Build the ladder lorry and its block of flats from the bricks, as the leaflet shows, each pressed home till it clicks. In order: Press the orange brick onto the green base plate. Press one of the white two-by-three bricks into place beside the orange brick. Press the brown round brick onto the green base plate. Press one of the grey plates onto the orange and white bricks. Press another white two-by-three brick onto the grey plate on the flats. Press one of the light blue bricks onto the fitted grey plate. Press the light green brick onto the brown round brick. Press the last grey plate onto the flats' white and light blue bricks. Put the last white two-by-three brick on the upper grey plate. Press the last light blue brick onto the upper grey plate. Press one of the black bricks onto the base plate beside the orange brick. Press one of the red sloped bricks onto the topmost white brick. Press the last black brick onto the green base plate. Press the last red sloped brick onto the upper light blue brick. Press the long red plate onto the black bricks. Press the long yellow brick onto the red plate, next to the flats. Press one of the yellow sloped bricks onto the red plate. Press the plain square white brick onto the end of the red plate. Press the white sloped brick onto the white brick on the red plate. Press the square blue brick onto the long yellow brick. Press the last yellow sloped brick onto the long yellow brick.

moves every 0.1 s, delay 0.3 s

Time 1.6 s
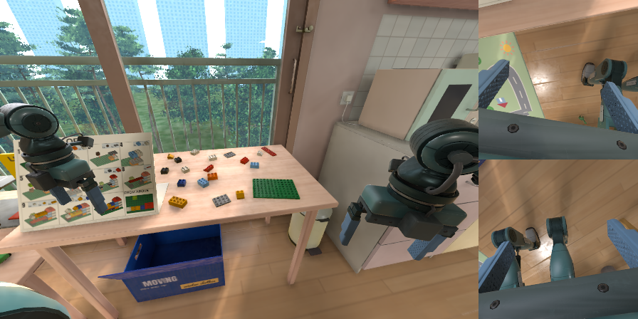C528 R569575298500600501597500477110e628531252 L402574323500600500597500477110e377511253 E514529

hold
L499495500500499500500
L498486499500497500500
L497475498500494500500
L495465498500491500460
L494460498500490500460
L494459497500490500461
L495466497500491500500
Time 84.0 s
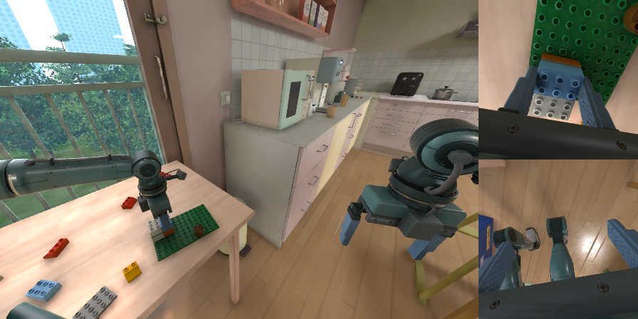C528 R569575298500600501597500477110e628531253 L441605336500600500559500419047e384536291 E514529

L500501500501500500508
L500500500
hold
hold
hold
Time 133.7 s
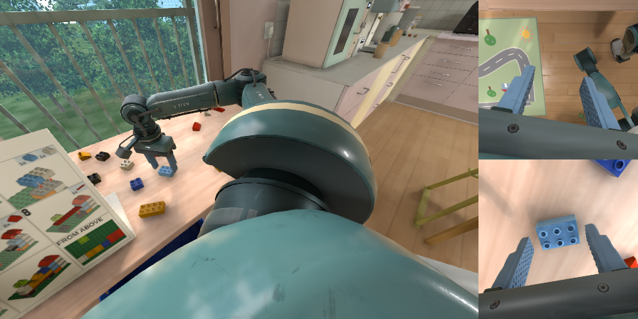C544 R437604343500600500402500519062e509543363 L401556214500600500586500551055e416508141 E429545

R500502500
hold
R500500500500500500460
R500500500500500500460
R500500500500500500460
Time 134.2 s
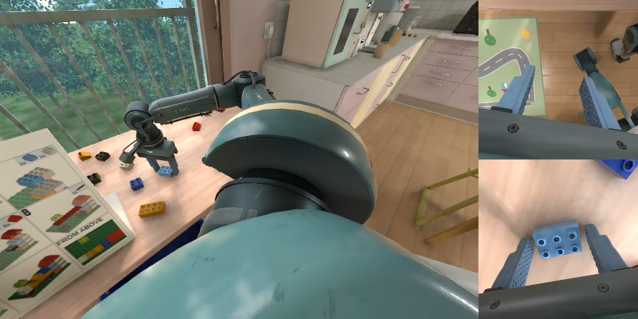C544 R437606342500600500402500519062e509544363 L401556214500600500586500551055e416508141 E429545

R500500500500500500460
R500500500500500500490
R500500500500500500490
R500500500500500500490
hold
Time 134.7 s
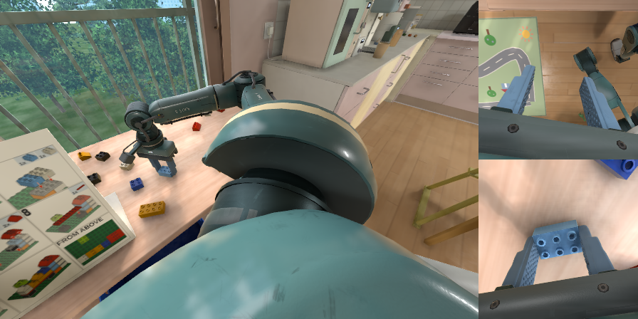C544 R437606342500600500402500519046e509544363 L401556214500600500586500551055e416508141 E429545

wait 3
R500492500
R502483501500501500500
R512478507500505500500
R524478514500510500500
R534479521500514500500
R540481525500516500500
R542483527500517500500
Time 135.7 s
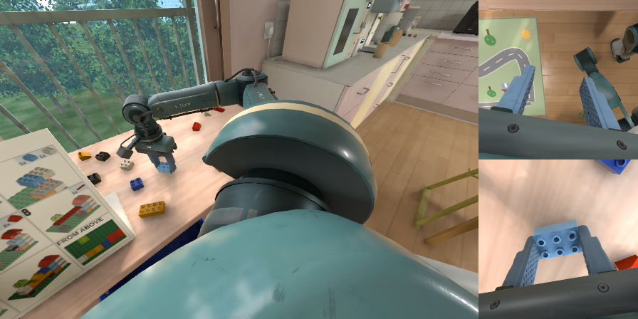C544 R440600344500600500403500523046e515541363 L401556214500600500586500551055e416508142 E429545

R543483527500517499500
R543484526500517499500
R543485526500517500500
R544486527500517500500e541497485
R543486527500517500500e536500483
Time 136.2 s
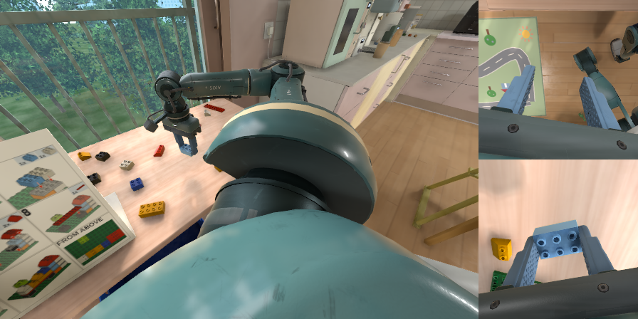C544 R461590358500600500414500551046e538537360 L401556214500600500586500551055e416508141 E429545

R543488528500518499500
R544491527500518499500
R541496525500516500500
R537501523500514500500
R527508517500511499500
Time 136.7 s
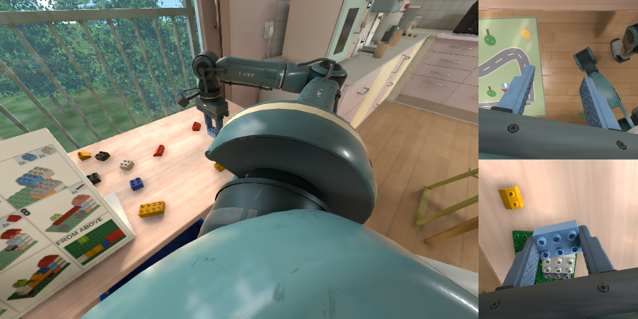C544 R483583372500600500434500575046e557535351 L401556214500600500586500551055e416508141 E429545

R519513512500508499500
R509512506
R504509502e503503498
R500507500
R500505500
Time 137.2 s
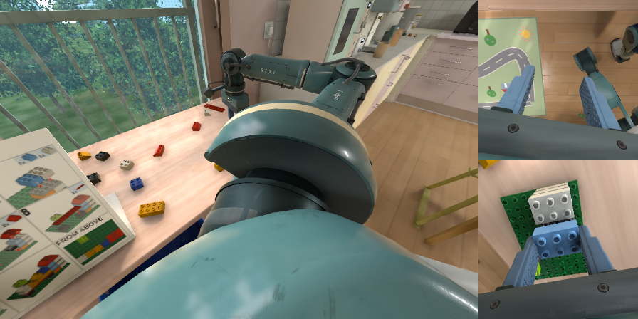C544 R498586381500600499451501587046e564534346 L401556214500600500586500551055e416508141 E429545

R500504500
hold
R500501500
R500501500
hold
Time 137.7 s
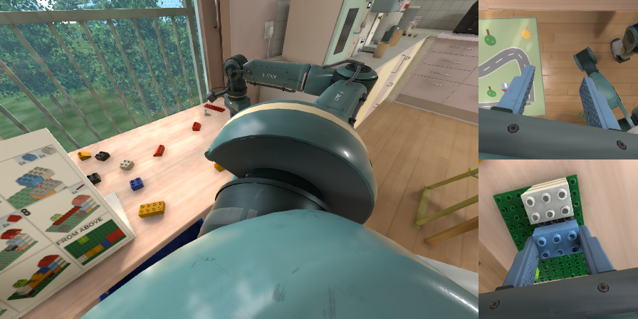C544 R499589381500600500450500587046e564535346 L401556214500600500586500551055e416508141 E429545

hold
hold
R497501498501500500500
R495502496
R496503496501500500500
R498503499
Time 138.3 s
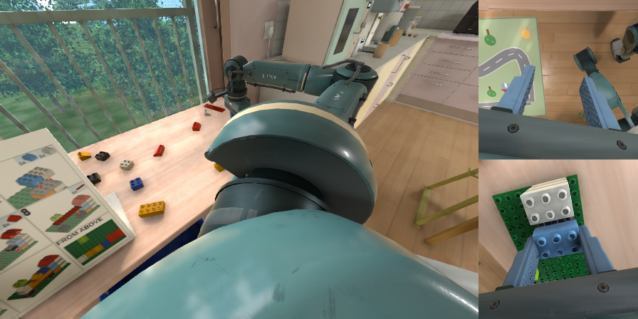C544 R499589381500600500450500587046e564535346 L401556214500600500586500551055e416508141 E429545

R500504500
R500504500
R500506500
R500509500
R500513500
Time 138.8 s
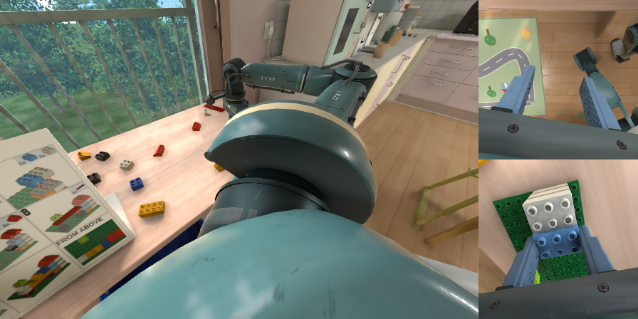C544 R497591380500600501451499587046e564535346 L401556214500600500586500551055e416508141 E429545

R500514500
R500515500
hold
hold
R500508500
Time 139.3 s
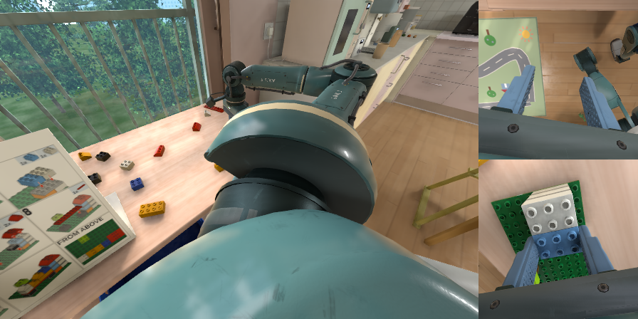C544 R497592381499600501451499587046e564534347 L401556214500600500586500551055e416508142 E429545

R500502500500500500510
R500501500500500500508
hold
R500499500
R500499500
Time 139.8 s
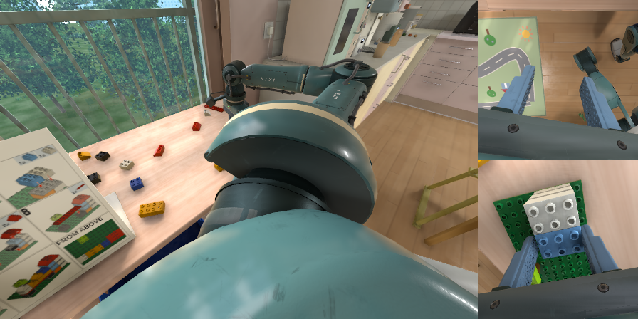C544 R497592380500600500451500587054e564534346 L401556214500600500586500551055e416508141 E429545

hold
hold
R500491500
R497482500500499500500e498503502
R484480498501492499500e489504509
R469486496502484497492e476503518
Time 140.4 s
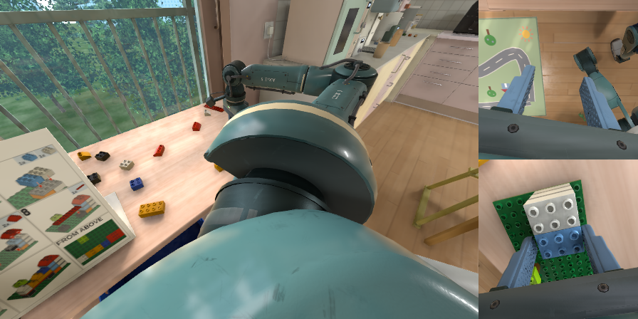C544 R497592380500600500451500587054e564534346 L401556214500600500586500551055e416508142 E429545

R455492494503476496500
R448496493504472495500
R444499492505471496500
R443500492505470496500
R443500492506470497500
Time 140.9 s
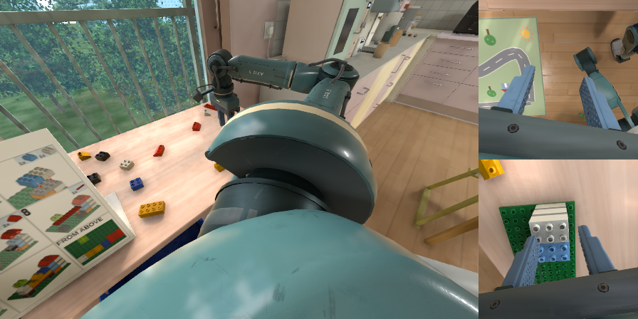C544 R483584378503600504430499571046e550536355 L401556214500600500586500551055e416508141 E429545

R442500492506469498500
R443501492506470498500
R443501492507469499500e452502506
R442501492507469500500
R441501493507469501500
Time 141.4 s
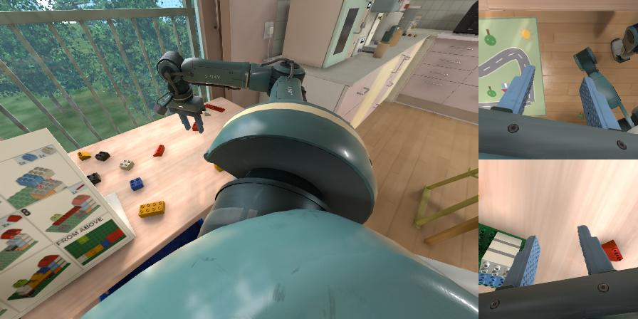C544 R453584374504599516403500524046e523539363 L401556214500600500586500551055e416508142 E429545

R441502492507469502500
R440502492507468503500
R440503492507468503500
R440504493506468504500
R440505493506468505500
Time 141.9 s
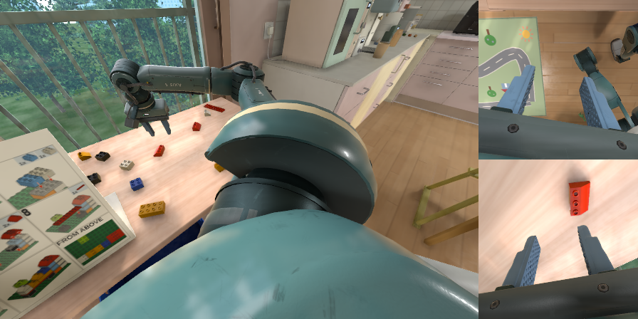C544 R423585369491596528405500469046e500540362 L401556214500600500586500551055e416508141 E429545

R439506493505467506500e470501489
R440508492505468506500
R441509493504469507500
R447512494503472507500
R457515496502477506500
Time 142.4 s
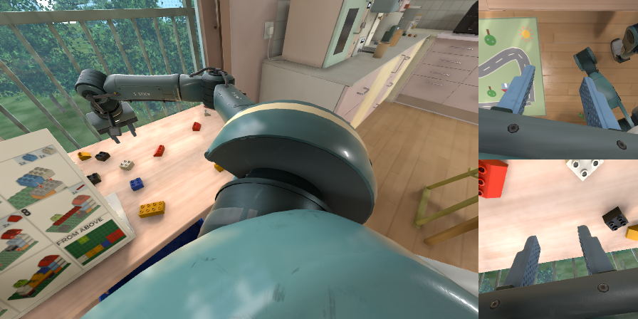C544 R391587365469591525438500422046e482541356 L401556214500600500586500551055e416508142 E429545

R469516497501483504500
R480515498501489503500
R491512500500495502500
R497508501
hold
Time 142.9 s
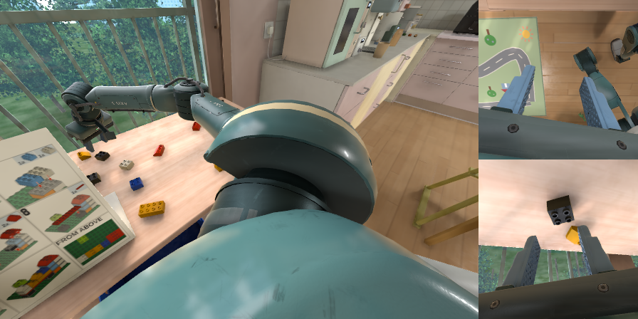C544 R369594362453587512475500403046e469546348 L401556214500600500586500551055e416508142 E429545

hold
hold
hold
R499504499
R498508498500501500500
R499513499
